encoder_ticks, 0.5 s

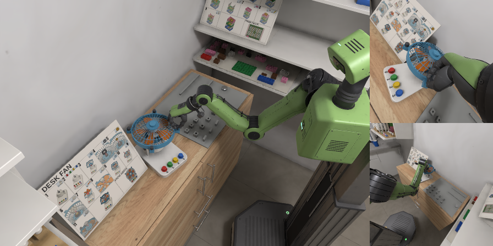R joints 31 -1 101 -93 0, 612 -146 996, 3 1 -100, 100 1 3, 7, tips 15 37 124, 24 58 125, 7 59 125, -11 43 55. Torso joints 756. Base. Camera 444 761 2041, 10 -66 -74, -99 -16 1
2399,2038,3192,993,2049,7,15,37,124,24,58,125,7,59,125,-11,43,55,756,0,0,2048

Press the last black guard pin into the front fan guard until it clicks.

2394,2038,3182,1006,2049,0,18,56,117,22,48,121,5,50,121,-11,43,56,756,0,0,2048
